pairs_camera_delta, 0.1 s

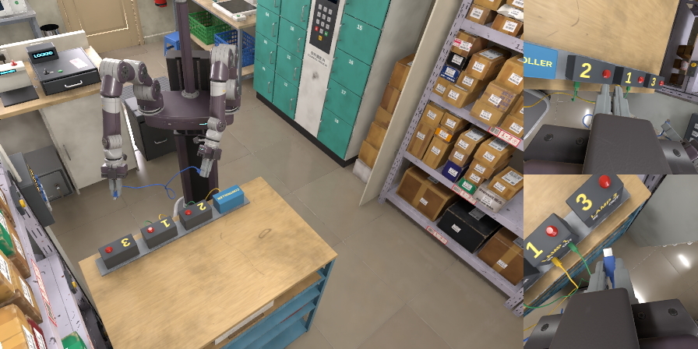R -617 76 1500, -7 94 33, -99 -3 -14, 15. L -251 -2 1550, -26 96 12, -63 -7 -77, 7. Base. Camera 1358, 5 -71 -70

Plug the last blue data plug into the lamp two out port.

R: position x=-24 y=+46 z=+23 rotation rx=+0.3 ry=-5.7 rz=-7.1 grip=-15 | L: position x=-48 y=+25 z=+26 rotation rx=-6.0 ry=-8.3 rz=+5.8 grip=-6 | base forward=+0 left=+0 turn_left=+0.0
